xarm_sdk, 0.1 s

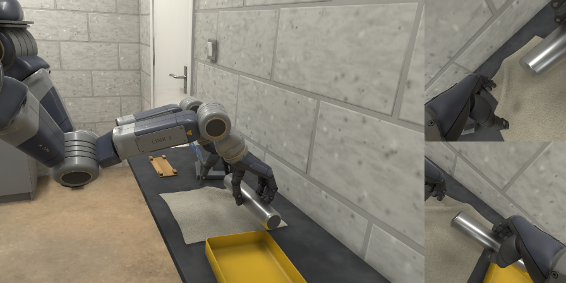R 611 -107 94, 0 0 -100, 100 5 0, 35, tips 15 20 124, 20 70 125, 4 71 125, -13 72 121, -28 70 109. L 609 97 43, -15 0 -99, -99 3 15, 82, tips 15 2 125, 21 -96 126, 4 -94 125, -12 -95 121, -27 -93 108. Base. Camera 257 -754 483, 34 88 -32, 94 -34 5
right.set_servo_cartesian([610.9, -106.7, 93.7, -179.7, 0.3, 93.0])
right.set_gripper_position(312)
right.move_thumb(14.6, 20.2, 124.4)
right.move_index(20.4, 70.1, 125.4)
right.move_middle(3.9, 70.9, 124.8)
right.move_ring(-12.5, 72.1, 121.2)
right.move_little(-28.1, 70.0, 109.4)
left.set_servo_cartesian([608.7, 97.0, 42.7, 171.1, -0.1, -91.8])
left.set_gripper_position(728)
left.move_thumb(15.0, 2.2, 124.9)
left.move_index(21.1, -95.8, 126.0)
left.move_middle(3.9, -94.3, 125.4)
left.move_ring(-12.5, -94.5, 121.5)
left.move_little(-27.5, -93.0, 107.8)
base.move(0.0, 0.0, 0.0)

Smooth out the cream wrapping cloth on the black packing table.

right.set_servo_cartesian([610.4, -106.5, 95.3, -179.8, 0.3, 93.0])
right.set_gripper_position(183)
right.move_thumb(14.5, 47.2, 117.1)
right.move_index(20.1, 55.3, 121.6)
right.move_middle(4.2, 64.5, 123.0)
right.move_ring(-12.3, 70.1, 120.9)
right.move_little(-27.5, 68.0, 109.3)
left.set_servo_cartesian([624.7, 95.2, 31.9, 169.9, -0.1, -90.8])
left.set_gripper_position(698)
left.move_thumb(15.0, -0.3, 124.2)
left.move_index(21.1, -93.8, 125.9)
left.move_middle(3.9, -93.5, 125.5)
left.move_ring(-12.5, -93.9, 121.5)
left.move_little(-28.1, -94.5, 107.1)
base.move(0.0, -0.1, 0.0)
